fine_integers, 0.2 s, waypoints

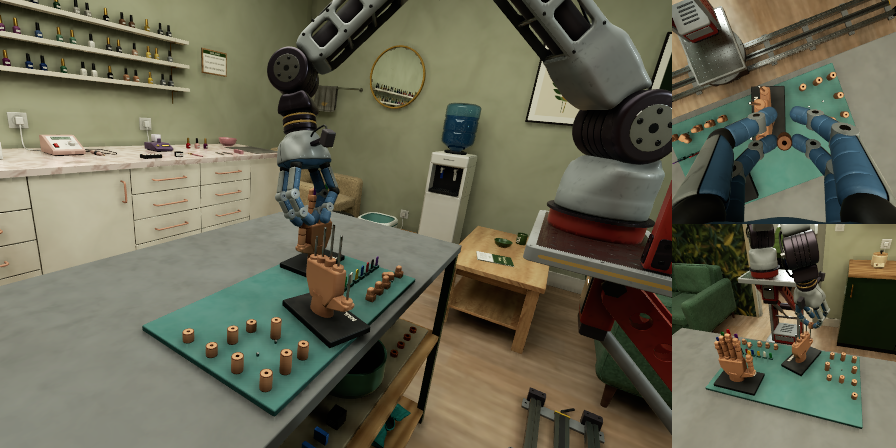R 622 357 231, -32 12 -94, 34 94 0, 13, tips 18 -15 147, 18 15 147, -18 15 147, -18 -15 147. Camera 269 859 412, 49 -82 -30, -84 -53 9
62193,35725,23130,-4764,-27542,-900,1342,1842,-1472,14681,1842,1470,14667,-1842,1532,14660,-1842,-1512,14651

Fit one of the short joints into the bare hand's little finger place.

62678,31430,23625,-4742,-27534,-824,1283,1842,-1469,14685,1842,1424,14654,-1842,1025,14553,-1842,-1138,14517
